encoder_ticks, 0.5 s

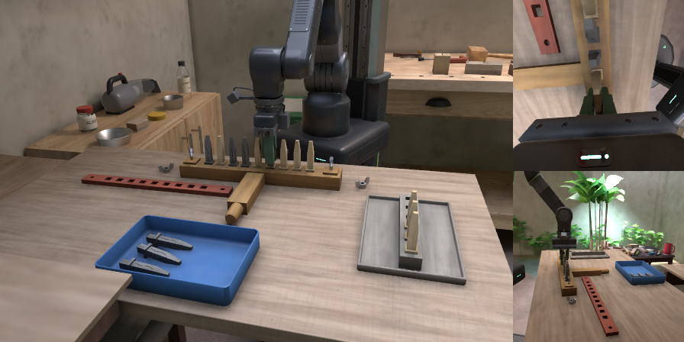R joints -22 29 111 0 40 -93, 415 72 61, 0 0 -100, -91 -42 0, 13. Torso joints 462. Base. Camera 1161 692 469, -68 -61 -41, -65 76 -4
1800,2377,3315,2048,2501,987,13,462,0,0,2048

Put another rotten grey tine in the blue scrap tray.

1800,2377,3315,2047,2501,988,34,462,0,0,2048
